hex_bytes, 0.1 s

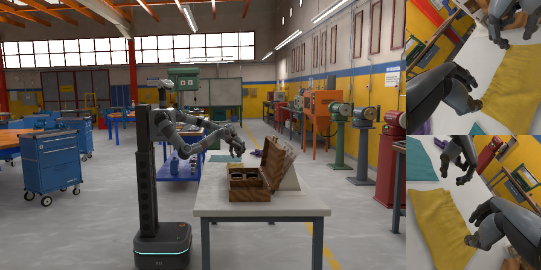R 240 517 2294, 2 100 -3, 90 0 43, 30, tips 16 23 124, 26 70 124, 6 70 125, -13 41 66. L 287 522 2457, -2 100 1, -81 -2 58, 30, tips 17 -23 124, 26 -70 125, 6 -70 125, -13 -41 67. Base. Camera 1429, 0 15 99, 100 3 0

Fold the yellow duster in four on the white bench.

86E8018037EE7E7746AFB8008008008008008008008008008008008007F680080880B7FA8D0B04800800800800800800800800800800800800800800800
